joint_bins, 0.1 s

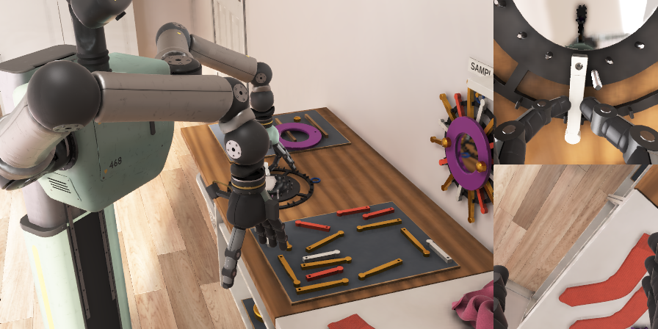R joints 127 20 -114 109 -69 29 86, 479 -74 269, 0 0 -100, 0 100 0, 126, tips 0 -75 145, 23 74 147, 0 74 147, -23 74 147. L joints 84 136 -113 99 -61 0 90, 25 683 24, 2 3 -100, -79 -61 -3, 7, tips 0 13 145, 23 -85 142, 0 -12 146, -23 -85 142. Torso joints 697. Base. Camera 1048 -889 939, -52 74 -43, 83 56 -4

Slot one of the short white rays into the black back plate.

128 128 128 128 128 128 128 255 128 128 128 128 128 128 128 128 128 128 128 128 128 128 127 128 128 128 128 0 128 133 130 128 128 128 128 121 131 128 128 128 128 128 128 128
